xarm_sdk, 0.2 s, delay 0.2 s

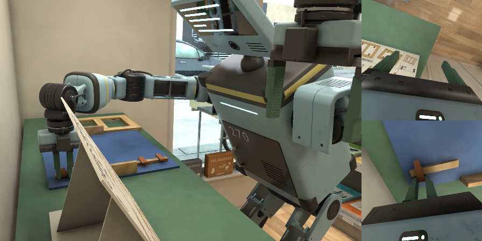R 660 -120 30, 0 0 -100, -100 4 0, 19. L 434 441 295, 0 0 -100, 0 100 0, 110. Base. Camera 773 693 388, -49 -84 -25, -87 49 4
right.set_servo_cartesian([659.8, -120.2, 30.4, 179.9, 0.2, -92.5])
right.set_gripper_position(144)
left.set_servo_cartesian([434.1, 440.6, 294.9, -180.0, 0.0, -179.9])
left.set_gripper_position(850)
base.move(0.0, 0.0, 0.0)

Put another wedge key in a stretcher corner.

right.set_servo_cartesian([652.0, -131.9, 43.6, 179.9, 0.1, -88.2])
right.set_gripper_position(136)
